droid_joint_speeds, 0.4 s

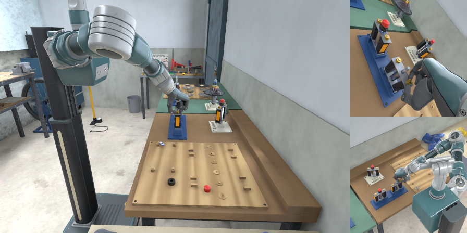R joints 105 42 -124 126 48 -44 67, 455 -27 103, 0 -1 -100, 79 61 -1, 6, tips 18 31 106, 19 62 108, 6 43 66, -10 41 58, -22 40 53. Torso joints 729. Base. Camera 499 -869 440, -6 92 -38, 100 7 1

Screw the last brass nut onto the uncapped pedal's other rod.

[0.34, -0.15, -0.46, -0.22, 0.78, 0.81, -1.18, 0.93, 0.000, 0.000, 0.000, -0.002, -0.001, 0.002, 0.000, 0.000, 0.007, 0.000, -0.001, 0.008, -0.001, 0.000, 0.004, 0.004, 0.000, 0.000, 0.000]
